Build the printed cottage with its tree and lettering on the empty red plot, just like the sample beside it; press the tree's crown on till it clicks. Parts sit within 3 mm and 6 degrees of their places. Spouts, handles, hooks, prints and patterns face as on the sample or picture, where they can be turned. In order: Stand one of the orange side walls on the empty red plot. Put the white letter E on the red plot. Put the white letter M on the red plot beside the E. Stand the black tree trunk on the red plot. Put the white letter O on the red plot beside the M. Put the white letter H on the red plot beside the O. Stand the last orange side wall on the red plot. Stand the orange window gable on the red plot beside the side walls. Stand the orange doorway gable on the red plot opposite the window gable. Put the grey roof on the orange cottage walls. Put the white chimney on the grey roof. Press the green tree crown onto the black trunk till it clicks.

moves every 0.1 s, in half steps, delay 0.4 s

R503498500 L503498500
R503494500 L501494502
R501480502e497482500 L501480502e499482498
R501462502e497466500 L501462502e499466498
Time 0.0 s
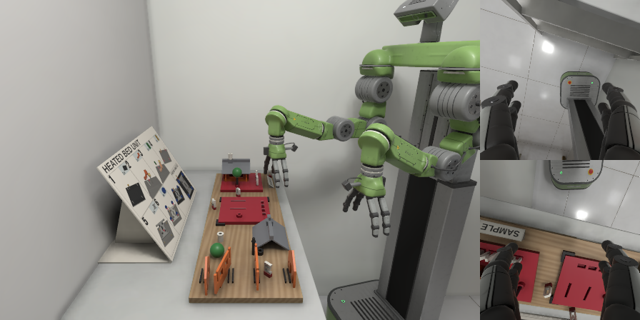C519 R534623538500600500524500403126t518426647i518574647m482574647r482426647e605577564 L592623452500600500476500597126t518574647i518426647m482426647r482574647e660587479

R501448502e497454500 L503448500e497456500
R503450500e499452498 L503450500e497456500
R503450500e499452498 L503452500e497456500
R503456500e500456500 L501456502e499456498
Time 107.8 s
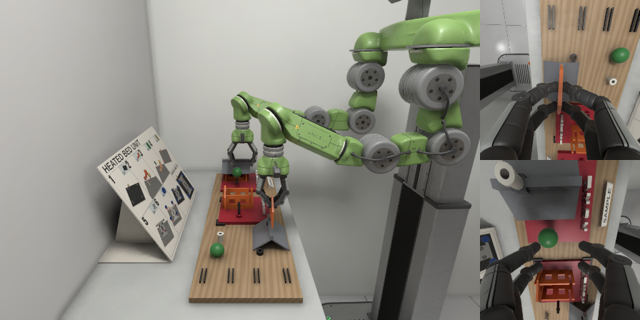C519 R500611555500600500600500498059t518462647i518537647m482538647r482462647e576564551 L521608455501600499400501501000t518509646i518492646m482491646r482507646e594569451

L471494617
L473496616
L474498608
L477502595
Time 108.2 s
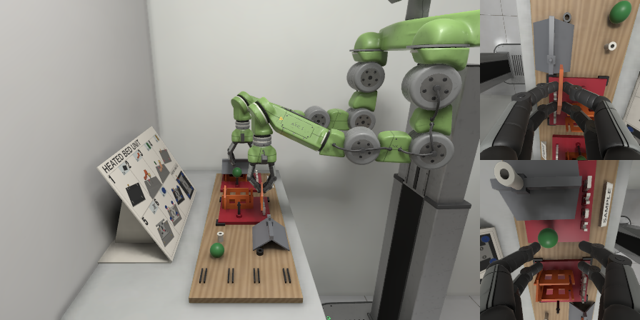C519 R500611555500600500600500498059t518462647i518537647m482538647r482462647e576564551 L515608480501600499400501501000t518509646i518492646m482491646r482507646e586566460

L484508568
L490514540
L497510515
hold
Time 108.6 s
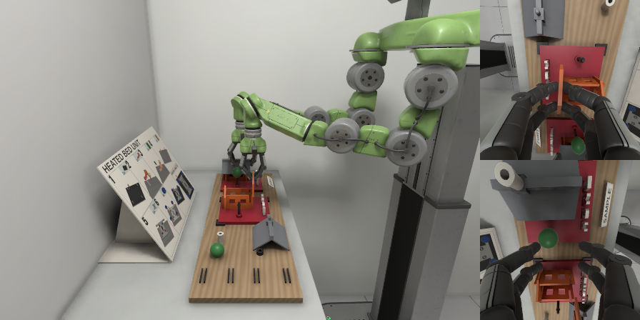C519 R500611555500600500600500498059t518462647i518537647m482538647r482462647e576564551 L508607507501600499400501502000t518509646i518492646m482491646r482507646e576561472

hold
hold
hold
hold
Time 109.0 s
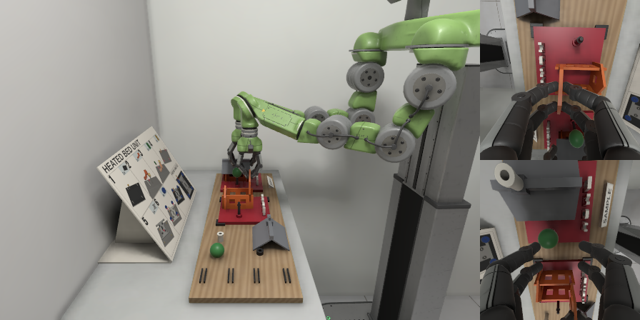C519 R500611555500600500600500498059t518462647i518537647m482538647r482462647e576564551 L506610516501600499400501502000t518509646i518492646m482491646r482507646e572560478

L502500496
hold
L502498496
hold
hold
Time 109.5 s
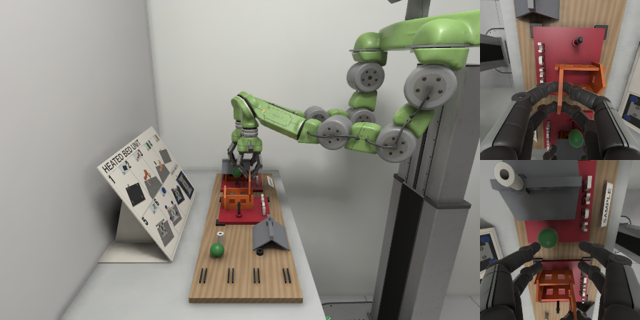C519 R500611555500600500600500498059t518462647i518537647m482538647r482462647e576564551 L506610515500600500400500502000t518509646i518492646m482491646r482507646e572560477

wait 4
L503500498
L503504498502496499500
L505508496502494499500
L503510498502496499500
L503510498
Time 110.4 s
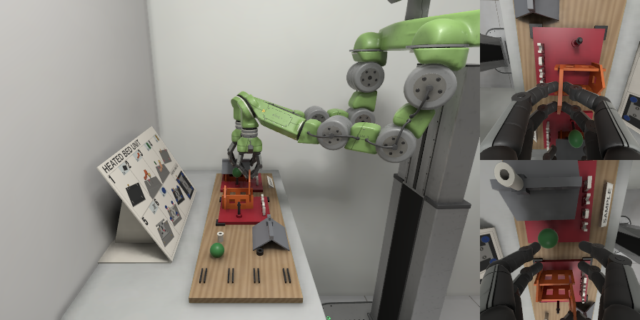C519 R500611555500600500600500498059t518462647i518537647m482538647r482462647e576564551 L506610515500600500400500502000t518509646i518492646m482491646r482507646e572560477

L503510498
L504510499
L503510500
L502510499m500520490
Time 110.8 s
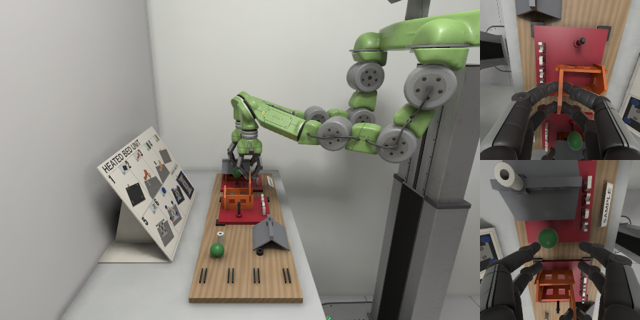C519 R500611555500600500600500498059t518462647i518537647m482538647r482462647e576564551 L506611515501600501400501499000t518509646i518492646m482491646r482507646e572561477

L503510498
L503510498
L503510498
L502508499
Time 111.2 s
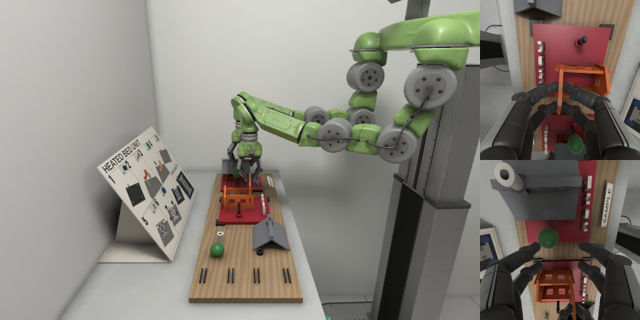C519 R500611555500600500600500498059t518462647i518537647m482538647r482462647e576564551 L506614515501600501400501499000t518509646i518492646m482491646r482507646e573562477

L503510498
L503510498
L503510498
L502508499
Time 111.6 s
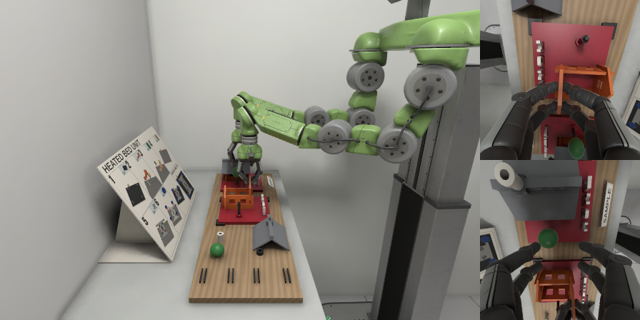C519 R500611555500600500600500498059t518462647i518537647m482538647r482462647e576564551 L506616515501600501400501499000t518509646i518492646m482491646r482507646e573563477

L502510499
L502510499
L503510498
L503508498
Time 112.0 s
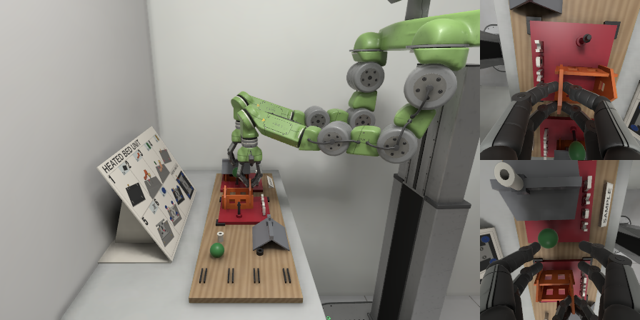C519 R500611555500600500600500498059t518462647i518537647m482538647r482462647e576564551 L507619515501600501400501499000t518509646i518492646m482491646r482507646e573565477

L503510498
L502510499
L502510499
L502510499
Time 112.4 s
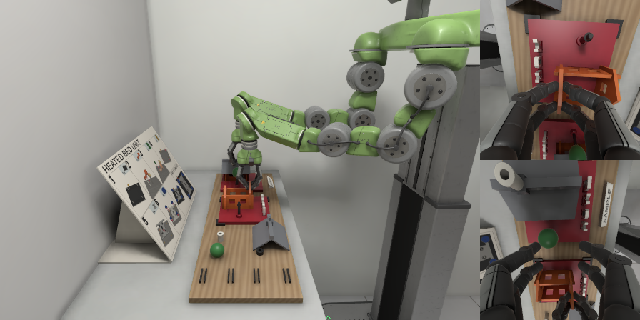C519 R500611555500600500600500498059t518462647i518537647m482538647r482462647e576564551 L506621515501600501400501499000t518509646i518492646m482491646r482507646e573566477

L503510498
L503510498
L503510498
L503506498
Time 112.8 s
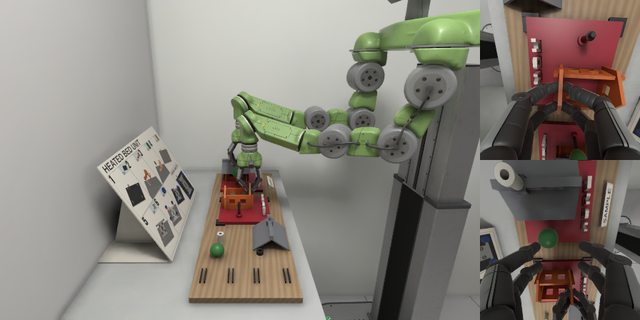C519 R500611555500600500600500498059t518462647i518537647m482538647r482462647e576564551 L506623515501600501400501499000t518509646i518492646m482491646r482507646e573567477

hold
L503504498
hold
hold
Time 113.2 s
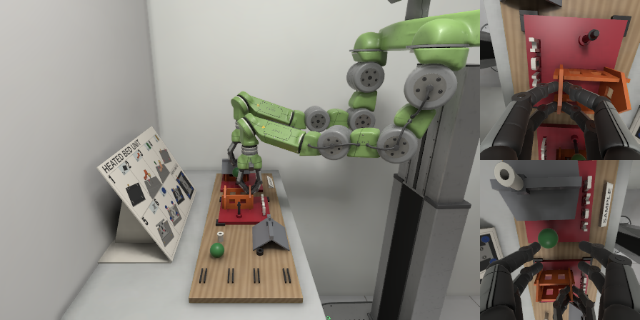C519 R500611555500600500600500498059t518462647i518537647m482538647r482462647e576564551 L506626515501600501400501499000t518509646i518492646m482491646r482507646e573568476

hold
Lt500494498i500510496m500511495r500490496
L502502499t500501500i500501500m500501500r500499500
Li500499500m500499500r500501500
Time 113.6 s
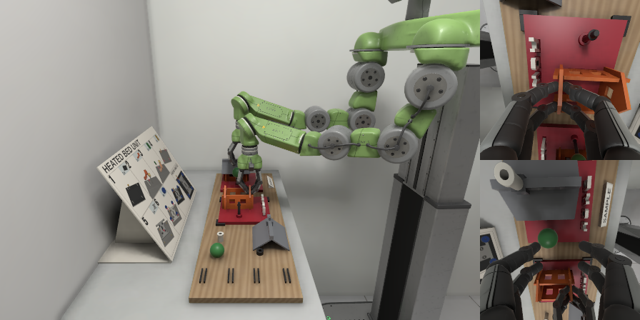C519 R500611555500600500600500498059t518462647i518537647m482538647r482462647e576564551 L506626515501600501400501499000t518509646i518492646m482491646r482507646e573568476

Lt500501500i500499500m500499500r500501500
Lt500502500i500498500m500498500r500502500
Lt500503500i500498500m500498500r500503500
L503496498t500506500i500493499m500494499r500507499
L503490498t500504501i500494500m500495500r500506500
L503476498t500503500
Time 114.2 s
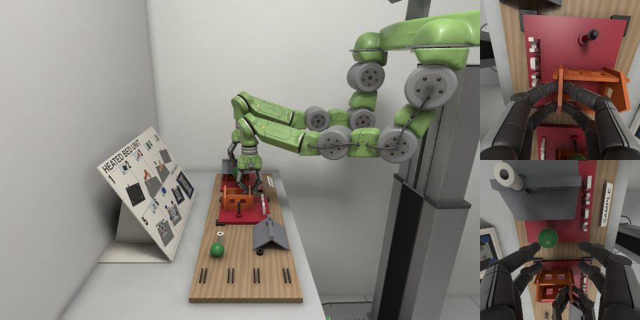C519 R500611555500600500600500498059t518462647i518537647m482538647r482462647e576564551 L506626515501600501400501499004t518510646i518490647m482489647r482509647e573568477

L505464496t500501500
L506452485r500501500
L510450470
L514466449
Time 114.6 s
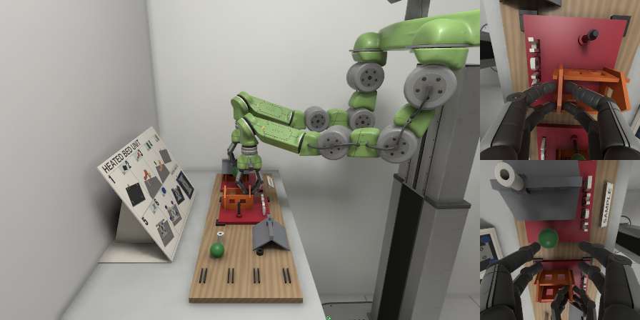C519 R500611555500600500600500498059t518462647i518537647m482538647r482462647e576564551 L506626515501600501400501499014t518516646i518485646m482485646r482514646e573568476

L519484433500502500500t500503500i500497500m500498500r500503500
L521502416
L524510403497502500500m500498500
L529516393499502498500
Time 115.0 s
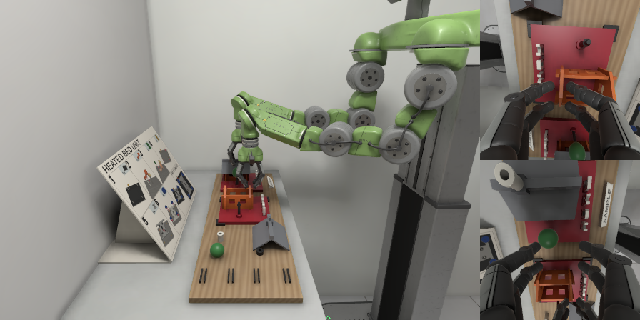C519 R500611555500600500600500498059t518462647i518537647m482538647r482462647e576564551 L507618513501600501400501499017t518516646i518484647m482483647r482516647e574565475

L530518384499504498500
L530520381
L530520384498502501500
L527522394498502501500
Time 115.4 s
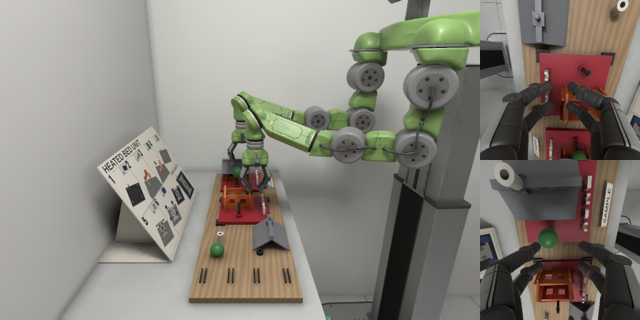C519 R500611555500600500600500498059t518462647i518537647m482538647r482462647e576564551 L511616496500600501400500500022t518519646i518481647m482482647r482519647e581568466

L525522408
L517524437497502500500
L511524464
L505516486
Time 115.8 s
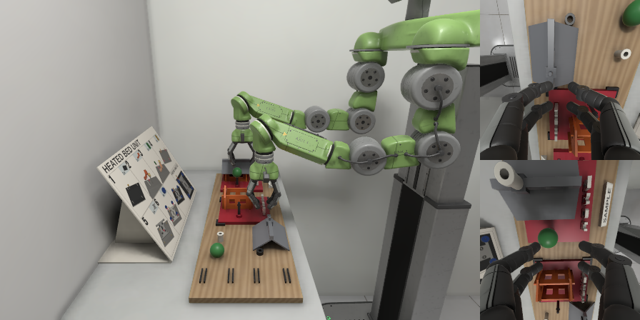C519 R500611555500600500600500498059t518462647i518537647m482538647r482462647e576564551 L517620472500600501400500502023t518519646i518481647m482481647r482519647e591574456

L502506496
hold
hold
hold
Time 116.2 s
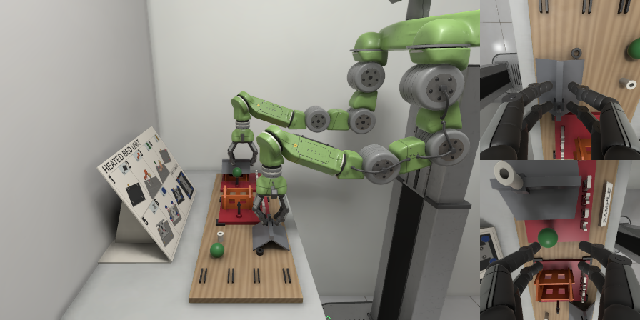C519 R500611555500600500600500498059t518462647i518537647m482538647r482462647e576564551 L520625458500600501400500503023t518519646i518481647m482481647r482519647e596578451

hold
L503498500
hold
hold
hold
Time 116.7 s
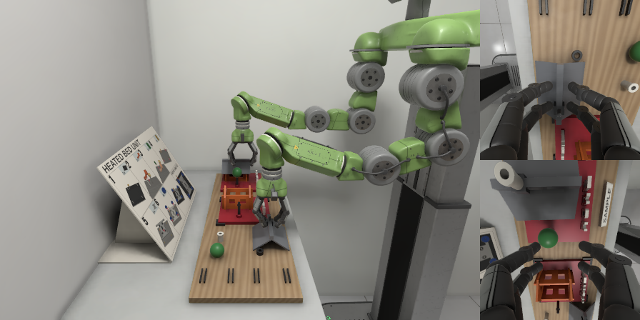C519 R500611555500600500600500498059t518462647i518537647m482538647r482462647e576564551 L520626457500600500400500504023t518519646i518481647m482481647r482519647e596578451

hold
L503498500
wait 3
L503512500
L504522502
L504528502
L503524500t500498500i500503500m500503500r500497500
L502516499t500496500i500505500m500506500r500495500
L502508499t500496500i500505500r500495500
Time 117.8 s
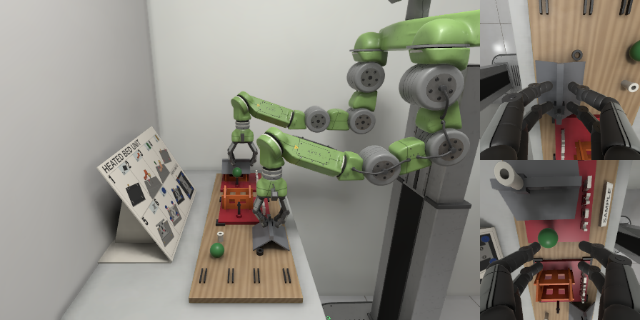C519 R500611555500600500600500498059t518462647i518537647m482538647r482462647e576564551 L521627457500600500400500503023t518519646i518481647m482481647r482519647e596579451

Lt500496501i500506500m500506500r500495500
Lt500496501i500506500m500506500r500495500
Lt500495500i500506500m500506500r500495500
Li500501499m500501499r500499499
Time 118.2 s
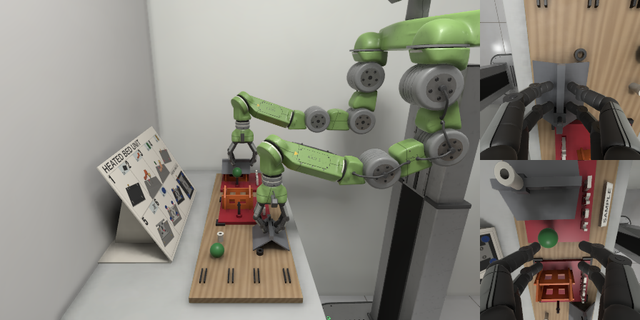C519 R500611555500600500600500498059t518462647i518537647m482538647r482462647e576564551 L521632457500600500400500503019t518518646i518483647m482483647r482517647e597581451

Lt500494497i500508496m500509496r500491496
L503498500t500489495i500516492m500516492r500484492
L500480500t500486493i500522490m500522489r500478490
L501458502i500521490r500479490
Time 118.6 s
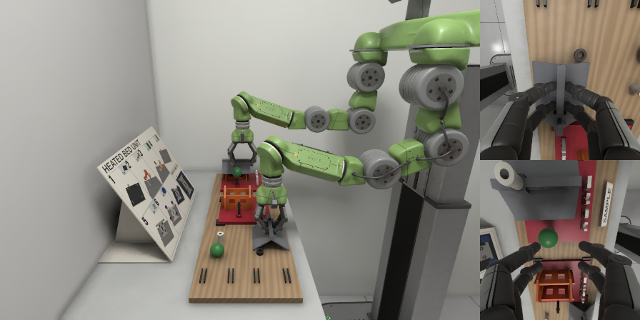C519 R500611555500600500600500498059t518462647i518537647m482538647r482462647e576564551 L521632457500600500400500504010t518513647i518488647m482488648r482513648e597581451

L499438506500496500500r500480491
L498428514500488500500
L488424537500472500500
L478428560500454500500
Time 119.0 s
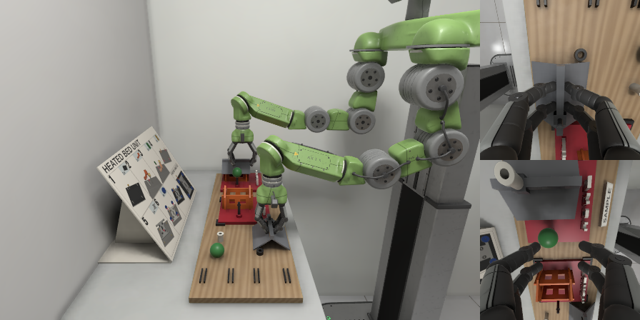C519 R500611555500600500600500498059t518462647i518537647m482538647r482462647e576564551 L521631457500600500400500503007t518512646i518489646m482489647r482512646e597581451

L469446579500438500500
L465464589502428499500e453460534
L466476594503426500500
L466478594501426502500
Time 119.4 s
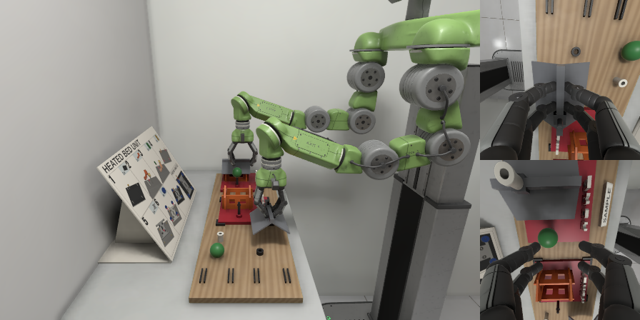C519 R500611555500600500600500498059t518462647i518537647m482538647r482462647e576564551 L519617461500600500400500493006t518511646i518489646m482489647r482512646e594573452

L468480593501426502500
L466478594501424502500
L465478592501424502500e449462549
L465482592501426502500e449472552
